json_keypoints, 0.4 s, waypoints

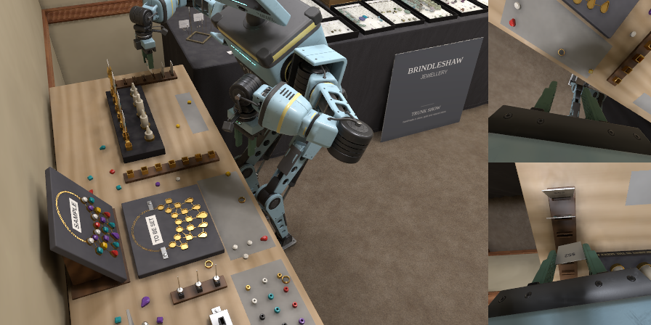R 361 -462 95, 0 0 -100, 2 100 0, 49. L 348 307 182, -1 0 -100, 16 -99 0, 48. Base. Camera 876 1131 1033, -39 -62 -68, -85 52 2
{"right": {"points": [360.7, -462.2, 215.0, 360.4, -496.5, 95.0, 361.4, -427.2, 95.1]}, "left": {"points": [348.5, 307.4, 302.5, 353.1, 273.9, 182.5, 342.1, 340.6, 182.5]}, "base": [0.0, 0.0, 0.000]}

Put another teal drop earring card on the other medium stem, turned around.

{"right": {"points": [403.3, -435.2, 255.0, 423.2, -457.4, 135.1, 385.7, -411.3, 135.0]}, "left": {"points": [349.1, 307.5, 302.3, 353.6, 273.9, 182.3, 342.6, 340.6, 182.3]}, "base": [0.0, -0.1, 0.000]}
